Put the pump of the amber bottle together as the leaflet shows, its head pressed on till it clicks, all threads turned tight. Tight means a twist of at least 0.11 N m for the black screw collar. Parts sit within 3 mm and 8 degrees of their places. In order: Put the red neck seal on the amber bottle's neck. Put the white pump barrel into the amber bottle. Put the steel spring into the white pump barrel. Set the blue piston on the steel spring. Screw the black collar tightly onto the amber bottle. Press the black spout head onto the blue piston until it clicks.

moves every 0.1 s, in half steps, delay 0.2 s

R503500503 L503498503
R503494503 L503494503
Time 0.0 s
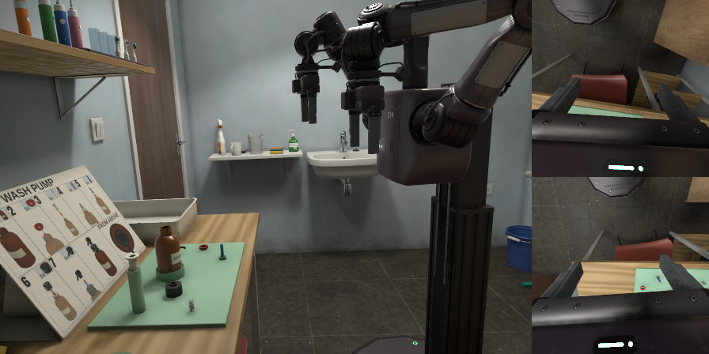C512 R531515518500600500507500400110e567451585 L551526442500600500507500400110e627458425

R503480503e500482497 L503480503e497480500
R503464503e498464499 L502462501e496462499
R503452503e500456497 L502450501e496454502
R502450504e502458494 L502450504e496454505
R500454503e502458494 L502454504e496456505
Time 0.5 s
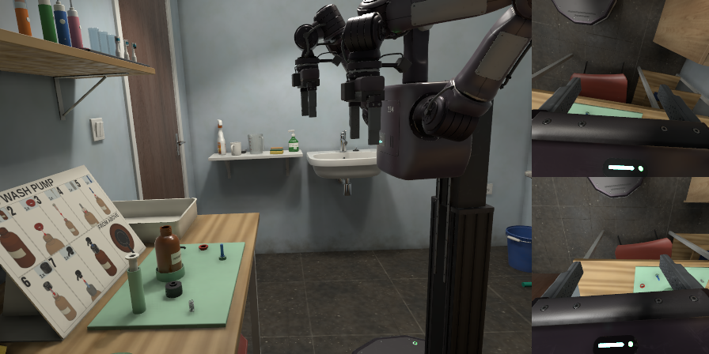C512 R531506518500600500507500400110e568444585 L551517442500600500507500400110e627451426

R502458501e500460497 L503458503e497458500
R503464503e494462501 L502464501e495462496
R503478503e491470505 L502476501e495470491
L503492503
hold
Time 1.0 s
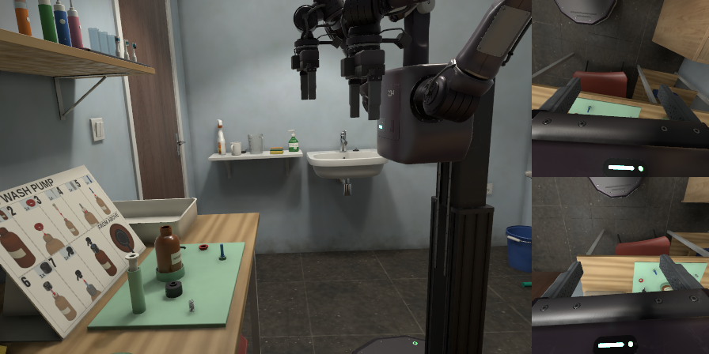C512 R531497518500600500507500400110e567434585 L551509442500600500507500400110e627440425

hold
hold
hold
B501502499
B507508494
B515518487
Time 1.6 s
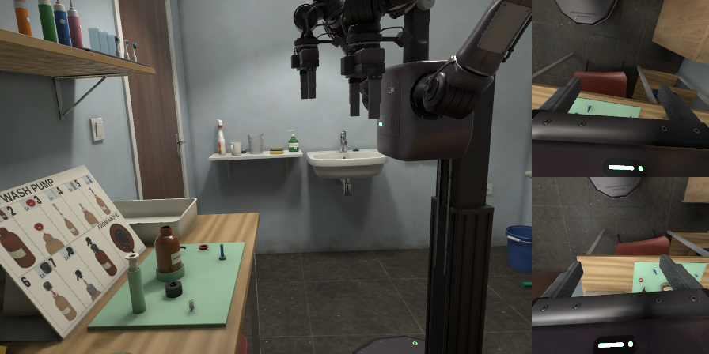C512 R531497518500600500507500400110e567433585 L551509442500600500507500400110e626440425

B523528481
B529536476
B534542471
B538546468
B539547467
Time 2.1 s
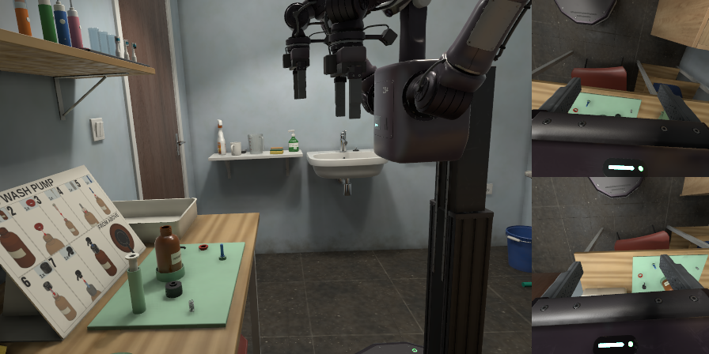C512 R520497511500600500500500400110e559434572 L535509433500600500500500400110e606440408

B539546467
B537544469
B533540472
B528534476
B522526481
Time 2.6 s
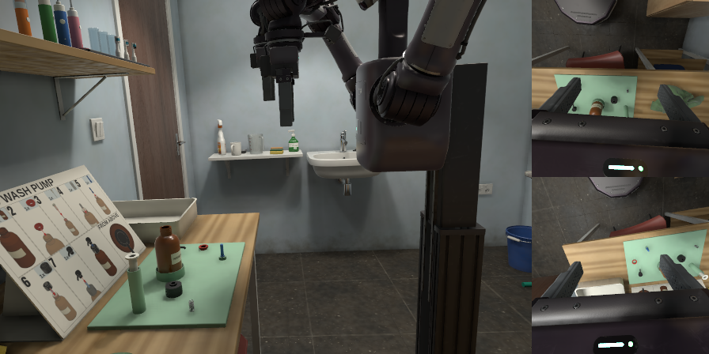C512 R496497496500600500487500401110e546433555 L501509417500600500487500401110e572440385

B514518487
B506508494
hold
hold
hold
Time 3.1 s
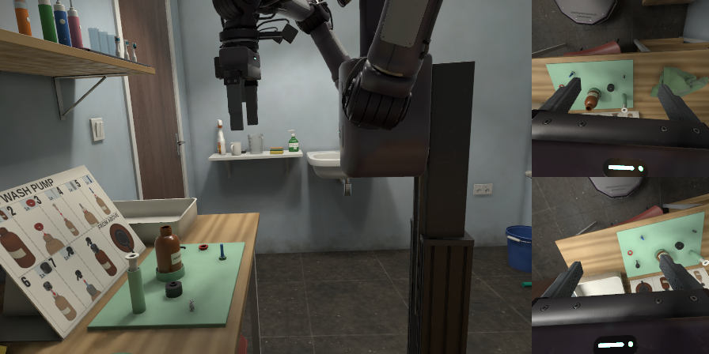C512 R489497493500600500483500402110e541433550 L491509414500600500483500402110e560440379

hold
hold
hold
hold
hold
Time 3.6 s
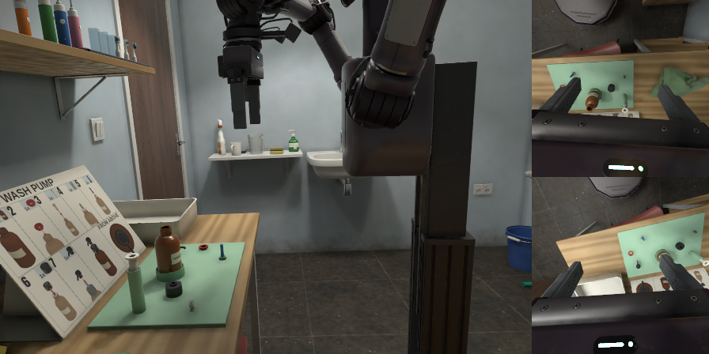C512 R489498493500600500483500402110e541434549 L491509414500600500483500402110e560440379

R506498505
R503500503 L502498501
L500500497503498500500
L498498493506496502500
L496496492509494505500
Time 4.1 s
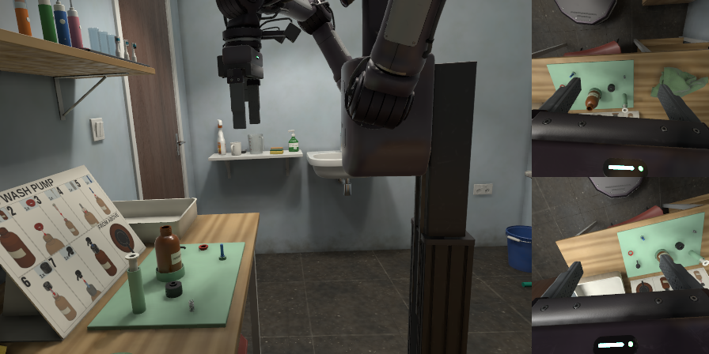C512 R489497493500600500483500402110e541434549 L491509414500600501483501401110e560440379

L496496489512492504500
L496496486517490504500
L493498484519488505500
L491500482522486505500e513536469
L488504483525486505500
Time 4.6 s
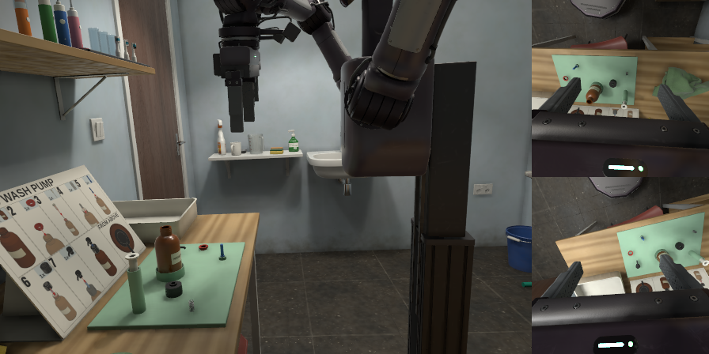C512 R489497493500600500483500402110e541434549 L489508410496599513490513401110e563448371

L487508484527488504500
L485512487530488504500
L482516490532488503500
L480522496533490501500e489570460
L476526504533492498500e478576461
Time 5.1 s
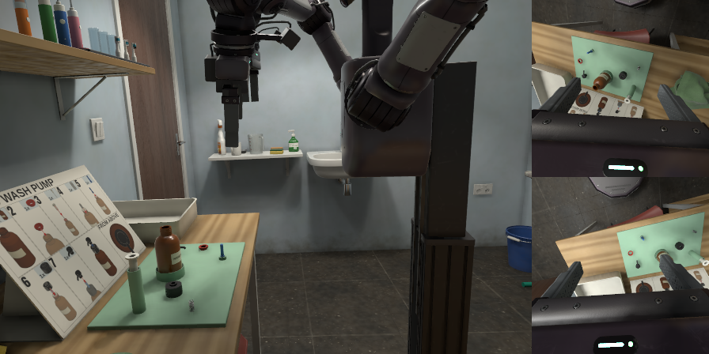C512 R489497493500600500483500402110e541434549 L484511405490592538501538408110e565463360

L475530515533496498500e468580466
L471534526532498495500e460578473
L470536537529502493500e448574478
L469538550526506493500e439572486
L469536563522510492500e428566493
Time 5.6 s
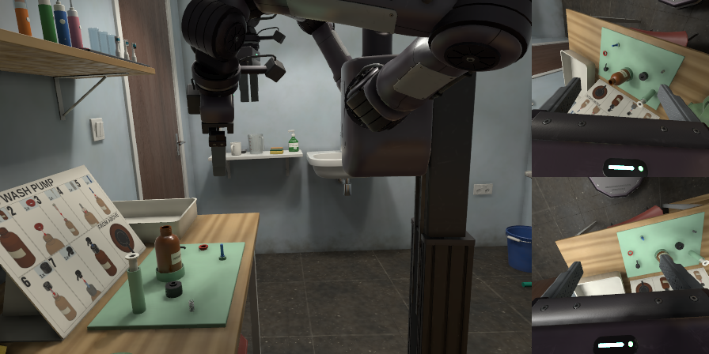C512 R489497493500600500483500402110e541434549 L475521410491574567507567426110e556485351

L470534574518514491500e416556501
L473534581513516490500
L477530585508516491500e412536519
L482528586502518491500e413518527
L484526585497520495500e411502533
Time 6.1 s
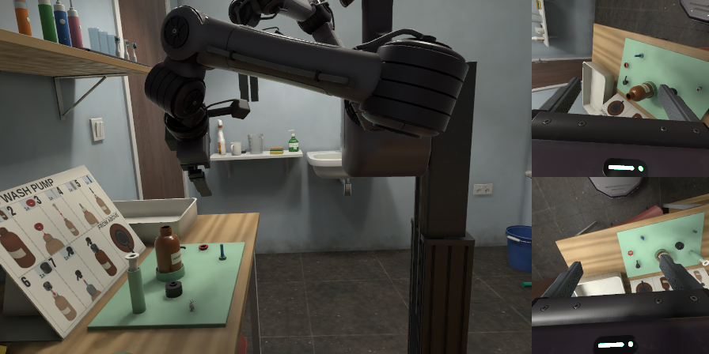C512 R489497493500600500483500402110e541433549 L467530428506563577506577437110e533499353

L487526585490522497500e408488543
L489526576484520497500e415470547
L492526563479518501500e427460549
L491524549475516503500e432458555
L488522537471512504500e442448556
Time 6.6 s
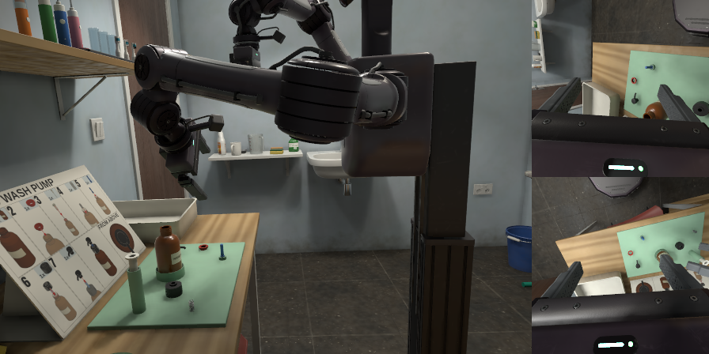C512 R489497493500600500483500402110e541434549 L463538451524570567495570428110e511494365

L485518524468510507500e452438559
L481514510468508510500e463436558
L476510498467506512500e473436555
L470504489467502515500e481436554
L468496482469500516500e489438551
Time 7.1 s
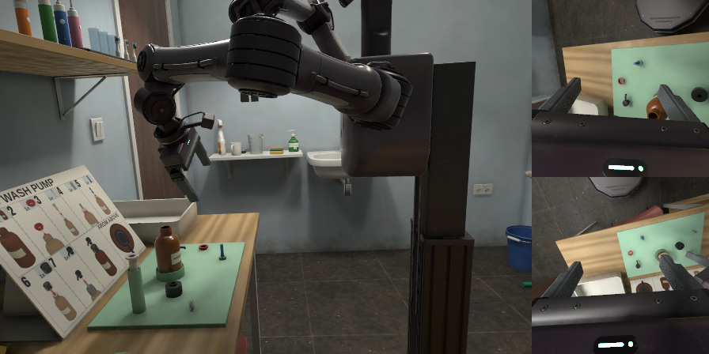C512 R489497493500600500483500402110e541434549 L457543456524588541483545412110e499478380

L469490475470500514500e494442549
L470486470472498516500e498448547
L470482470475496515500e503454541
L472480472477496512500e505458538
L476478473480496512500e505464535
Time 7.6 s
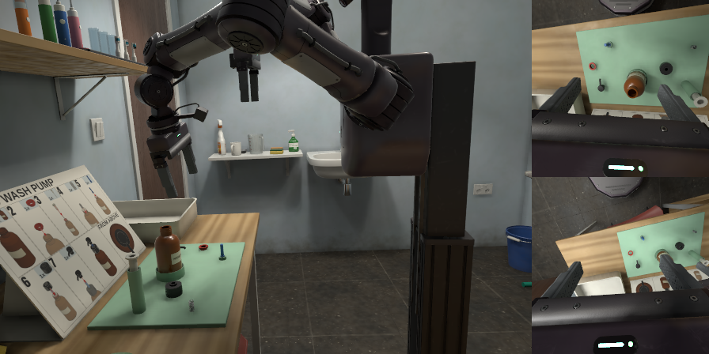C512 R489498493500600500483500402110e541434549 L448542449511598517480519404110e499463391

L481478476483496512500e506472528
L487482481488498508500e505478522
L492486488492498506500
L495492493
L500496497
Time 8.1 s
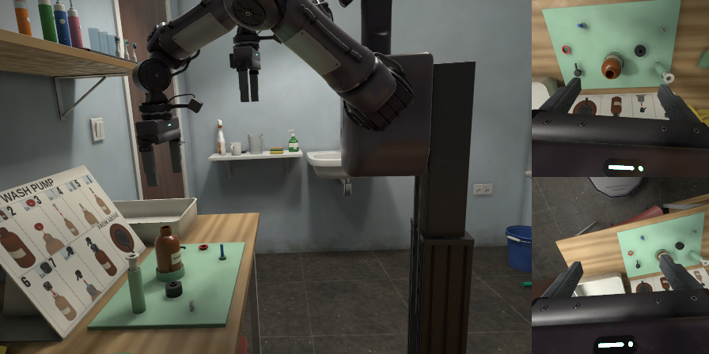C512 R489497493500600500483500402110e541433549 L442536443501600502482502402110e501455397

hold
L503498503499500502500
hold
R505500504 L505500504
R506504515e506498505 L505508512
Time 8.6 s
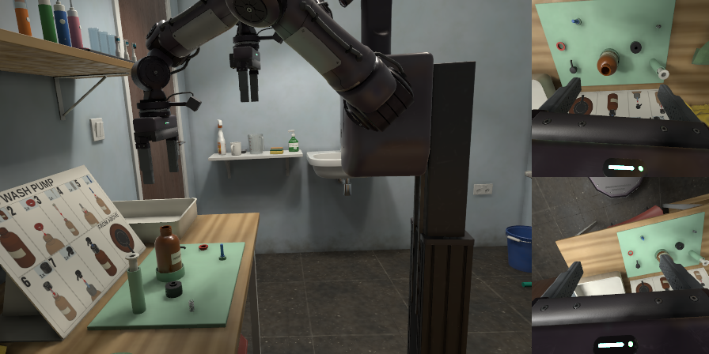C512 R489497493500600500483500402110e541433549 L441536442500600500483500401110e501455397

R507508529e517496517 L507518523500500500460
R510516554e531494535 L510538542498500499460
R514526578e531500557 L513558557498500499460
R515530592e525512567 L515570567
R514532597e522518567 L515574570
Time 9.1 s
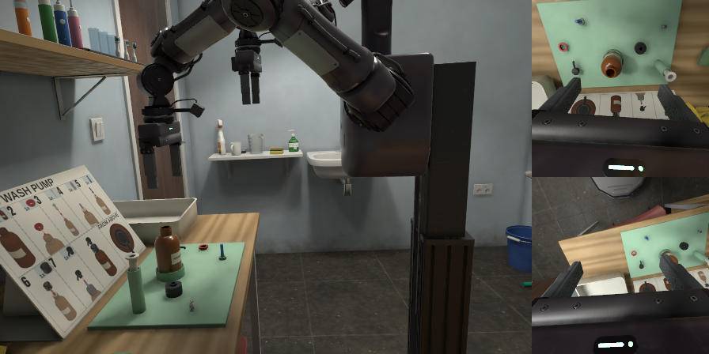C512 R491501501500600500483500402110e547433558 L442543448500600500483500401110e497458401

R514532594e525522564 L514574565502500501460e461548535
R516532591e526522560 L514574565502500501465e461554538
R516532588e528524554 L515574564e464552548
R515528582e524522546 L514572565e467558550
R512522564e517518532 L514574565e470562553
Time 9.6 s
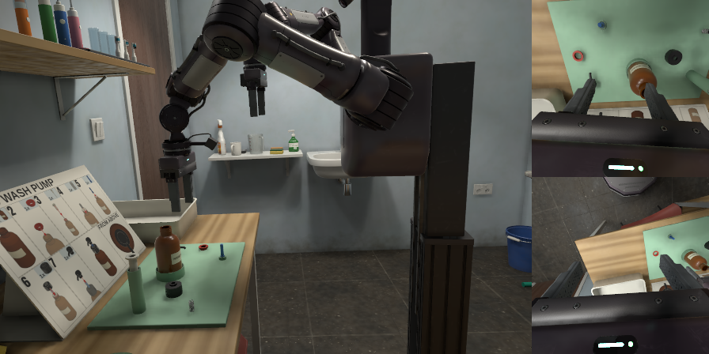C512 R494511530500600499483500401110e556439577 L446566469500600499483500401070e487470412

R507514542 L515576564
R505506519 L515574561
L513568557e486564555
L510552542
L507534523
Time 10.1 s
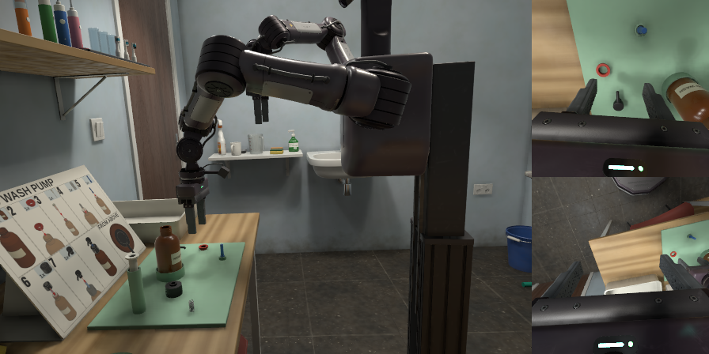C512 R496515540500600500483500402110e560442582 L449586487500600499483499401045e481486427

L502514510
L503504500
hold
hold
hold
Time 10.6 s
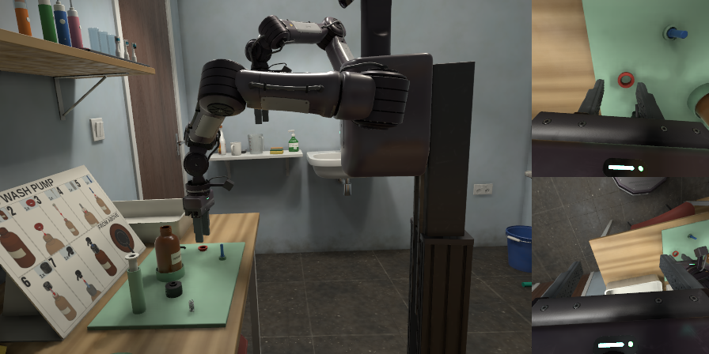C512 R496514540500600500483500402110e560442582 L450591490500600500483500401045e481490430

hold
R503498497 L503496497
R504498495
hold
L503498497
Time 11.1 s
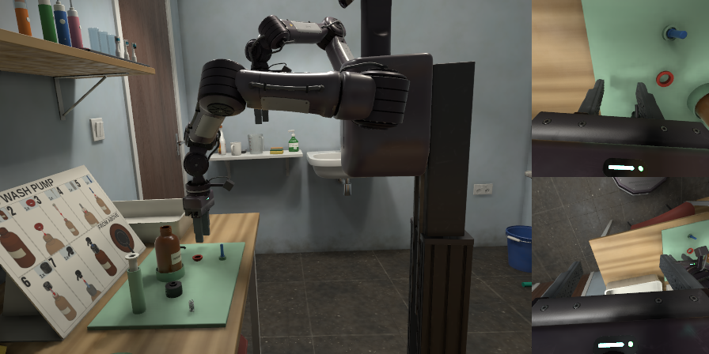C512 R496514540500600500483500402110e560442582 L450591490500600500483500402045e481490430

hold
hold
L503496487500508500500
L502494478500516500500
L501494477500526500500
L501496483500532500500
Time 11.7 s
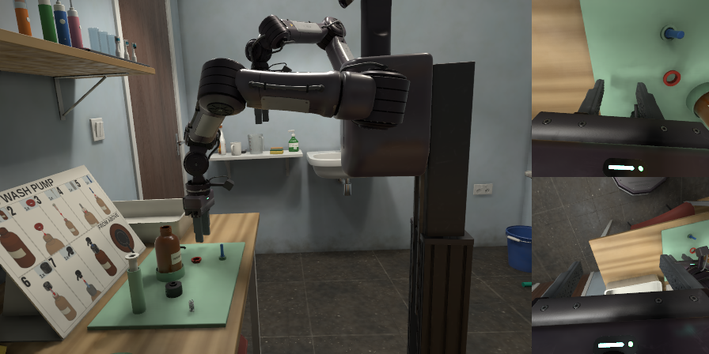C512 R496514540500600500483500402110e560442582 L450591489500600500479500402045e481489428

L501498486500534500500
L501498486500534500500
L500498484500534500500
L501498483500536500500e502488501
L502498481500536500500e503484497
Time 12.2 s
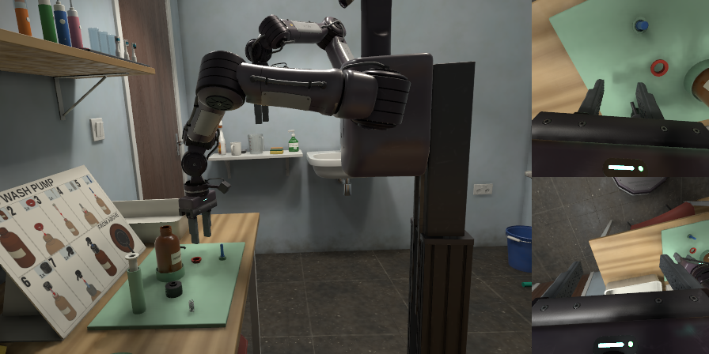C512 R496514540500600500483500402110e560442582 L450590484500600499450500413045e481486425

R504498498 L501498480500534500500e502488494
L499498479500534500500e502490494
L499498479500534500500
L501500480500534500500e501498486
L501498480500534500500e499510486
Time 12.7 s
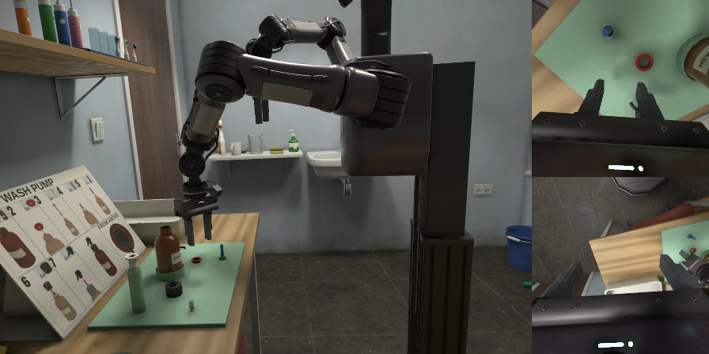C512 R496514540500600500483500402110e560442582 L449590479500600499422500438045e482482423

L501498480500534500500
L501500483500536500500e500504487
L503500484500536500500e499508489
L503498484500534500500e500504490
L501500486500534500500
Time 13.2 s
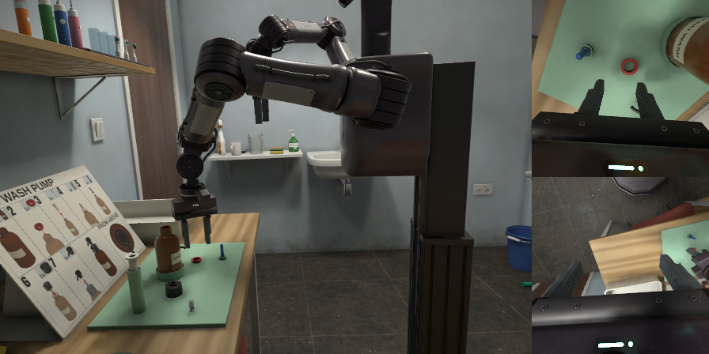C512 R496514540500600500483500402110e560442582 L449590474500600499405500468045e482483418

L501500486500534500500e499504494
L500500482500528500500e500508484
L499504479500520500500e500510484
L501504486
L502500494500502500500
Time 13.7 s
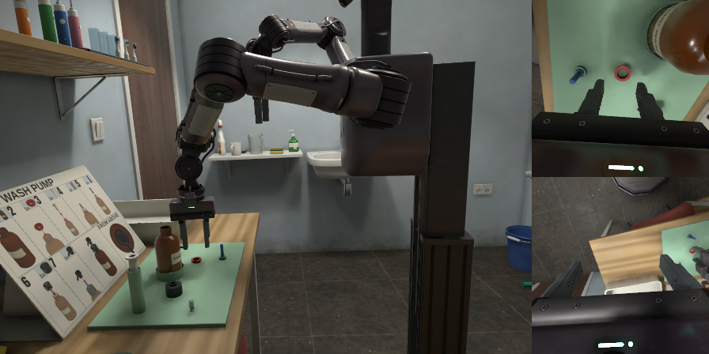C512 R496514540500600500483500402110e560442582 L449591470500600499400500494045e482484414

hold
hold
hold
hold
L503512500
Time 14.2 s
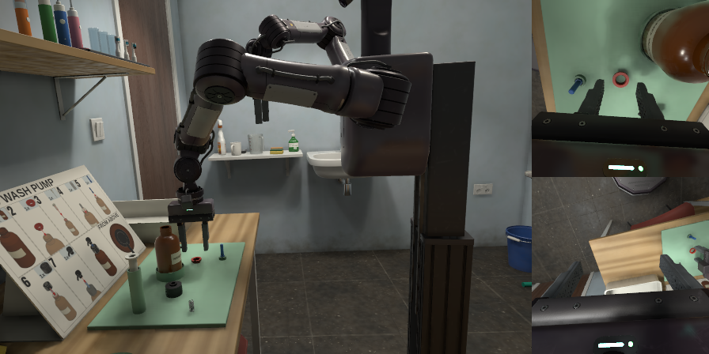C512 R496514540500600500483500402110e560442582 L449591469500600499400500496045e482484414

L503526500
L501530498
L500528497
L501516498
hold
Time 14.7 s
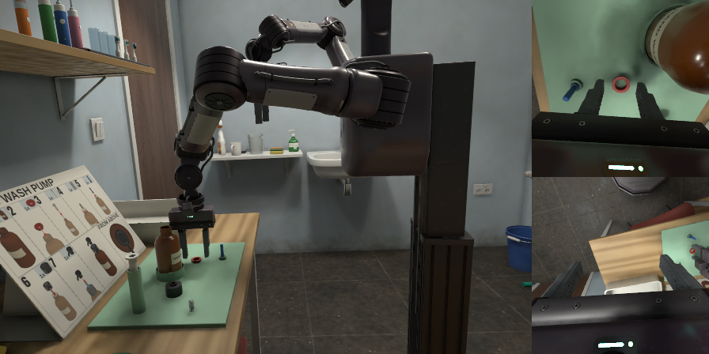C512 R496514540500600500483500402110e560442582 L449597469500600499400500496045e481488415

L503498500
L504498498500500500476
hold
L501500498
hold
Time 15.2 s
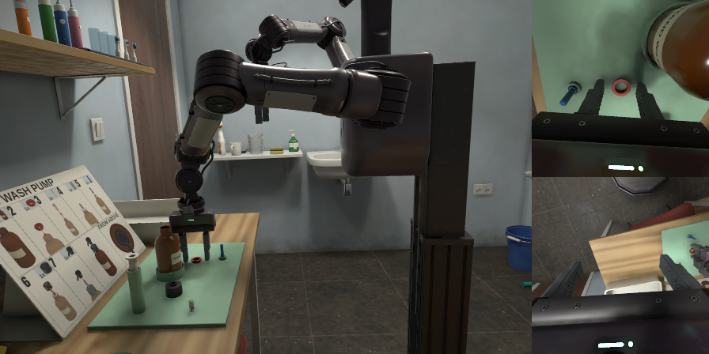C512 R496514540500600500483500402110e560442582 L449598469500600499400500496045e481488415

hold
hold
L501490498
L501476498502500501493
L503454500502500501504
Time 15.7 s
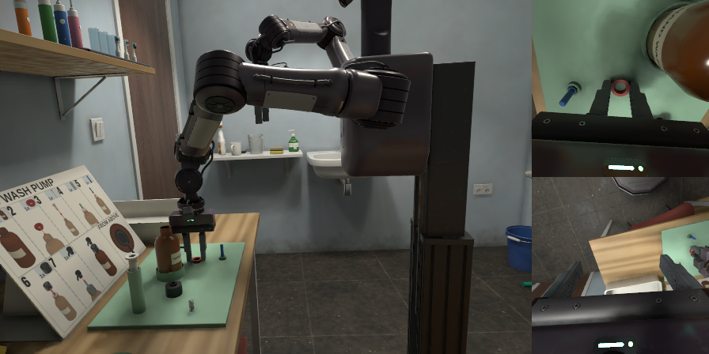C512 R496514540500600500483500402110e560442582 L449597469500600499400500497026e481488415

L501428498e509458495
L499410494
L496404489
L488406477
L475416461
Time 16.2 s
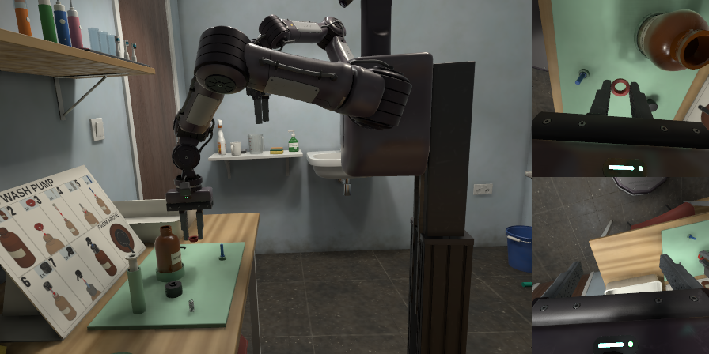C512 R496514540500600500483500402110e560442582 L448578468499600500400499496026e485477410

L463434447
L457460436e513478487
L462482443e506490492
L475498461
L489506478
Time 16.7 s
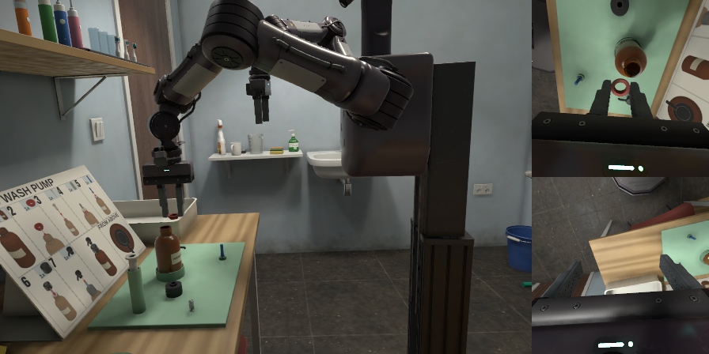C512 R496514540500600500483500402110e560442582 L438563454500600500400500497026e489470404

L498504493
hold
hold
hold
hold
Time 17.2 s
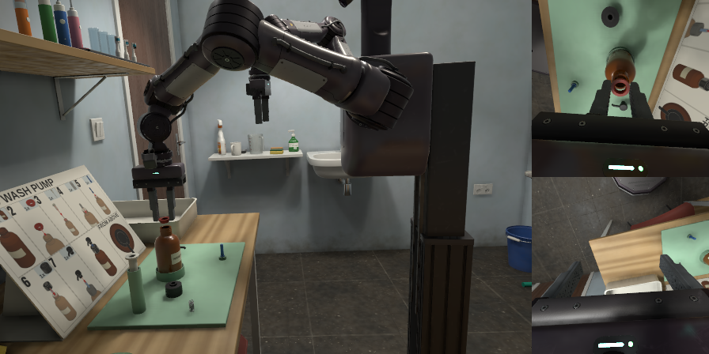C512 R496514540500600500483500402110e560442582 L436564452500600500400500497026e489470403

hold
L504500501
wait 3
L501508498
L501518498
L501522498
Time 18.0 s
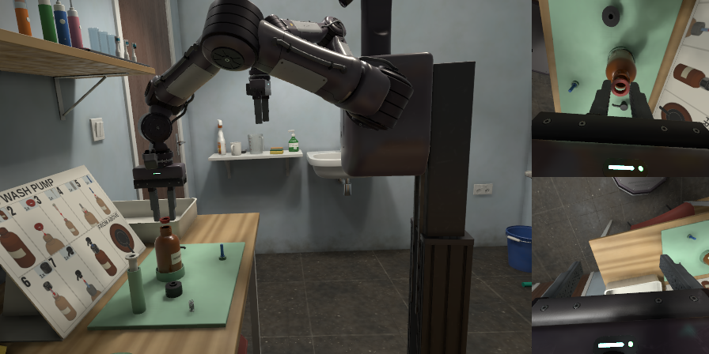C512 R496514540500600500483500402110e560442582 L436564452500600500400500496026e489471403

L501520498
L503518500
L504520498
L504518498
hold
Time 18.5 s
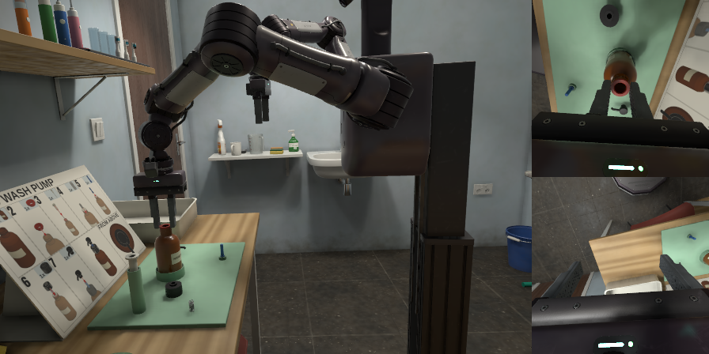C512 R496514540500600500483500402110e559442582 L436568452500600500400500496026e488473403

L503518497
hold
hold
L504510498
L503502500498500499516
L503500500
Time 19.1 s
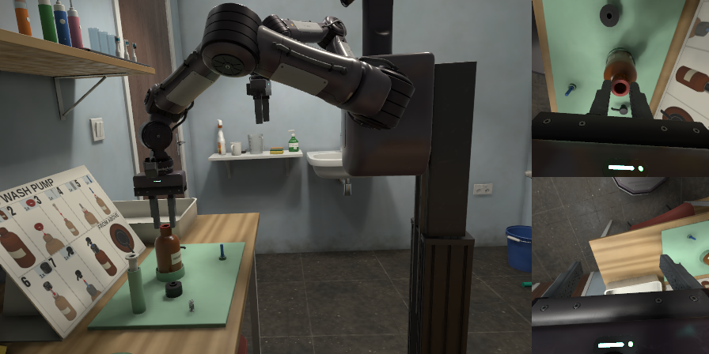C512 R496514540500600500483500402110e559442582 L436568452500600500400500496026e488473403

hold
hold
hold
hold
L501496498
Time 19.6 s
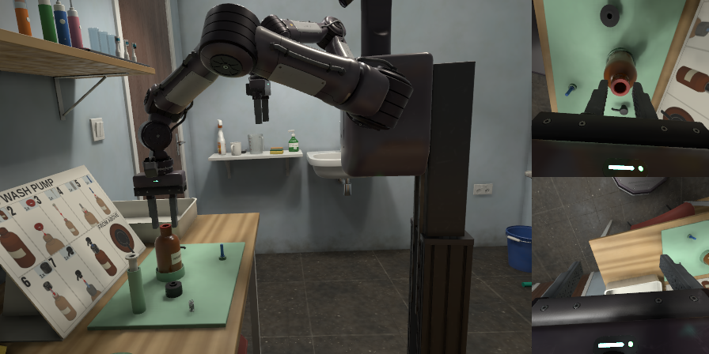C512 R496514540500600500483500402110e560442582 L436568452500600499400500497042e488473404

L501484496
L500474487
L497476459502500501503
L493482427e518490466
L488488405
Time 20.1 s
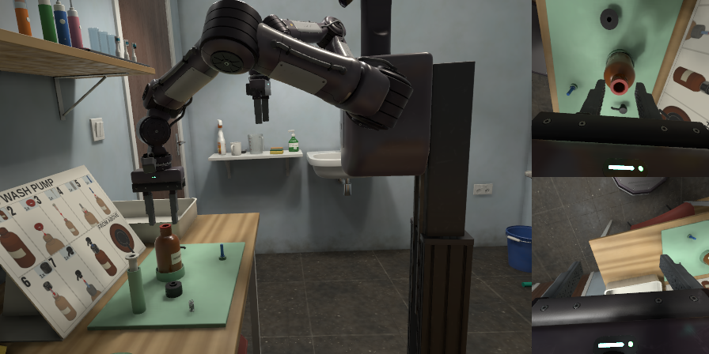C512 R496514540500600500483500402110e560442582 L435564448500600500400500497042e490471401

L485492398
L485494395498500499503
L486494403
L490498430e509512476
L496502458e501516486
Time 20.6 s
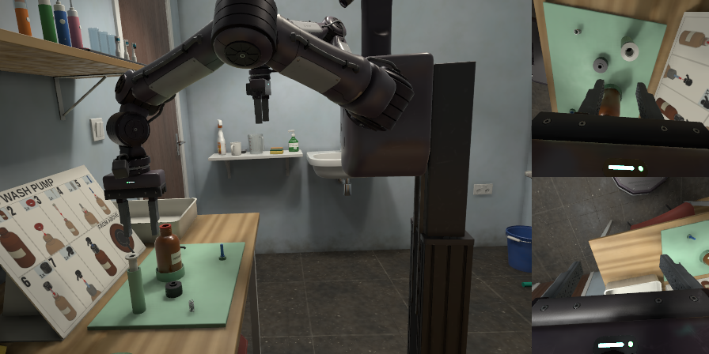C512 R496514539500600500483500402110e560442582 L431562420501600500400501497045e496471389

L500502482
L501500496
hold
hold
hold
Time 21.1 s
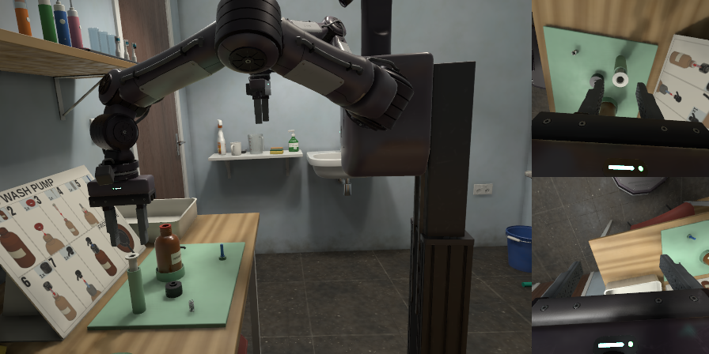C512 R496514540500600500483500402110e560442582 L430563414501600500400501497045e496473386

hold
L504512501
L504526501
L503530500502500501500
L502528501
L502516501
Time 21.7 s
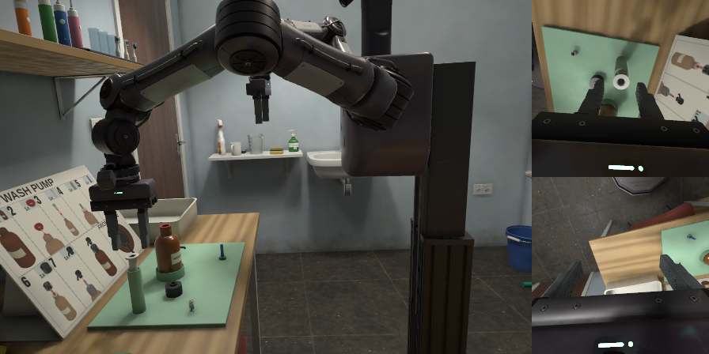C512 R496514540500600500483500402110e560442582 L430568414500600500400500497045e496475386

hold
L504498501
L504498501500500500478
hold
hold
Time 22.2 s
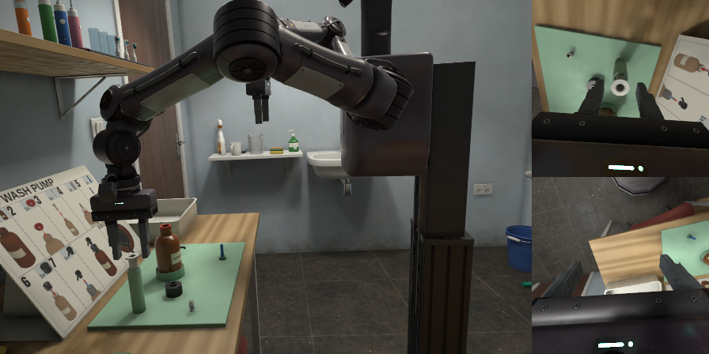C512 R496514540500600500483500402110e560442582 L430570414500600500400500497045e495476386

hold
hold
hold
L503496500
L503480500499500502496
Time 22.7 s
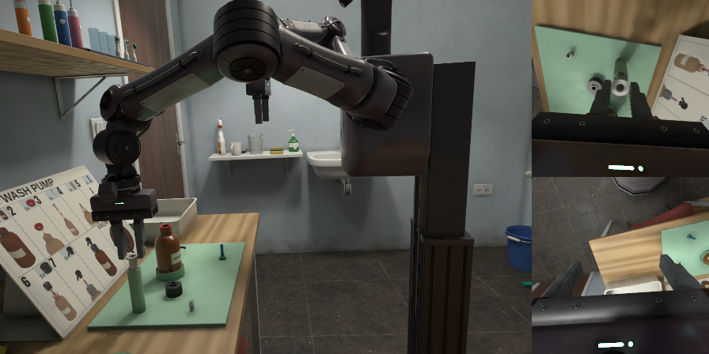C512 R496514540500600500483500402110e560442582 L430570414500600500400500497026e495476386

L503460500
L503430503
L503404503
L503396505
L505404512e506456528
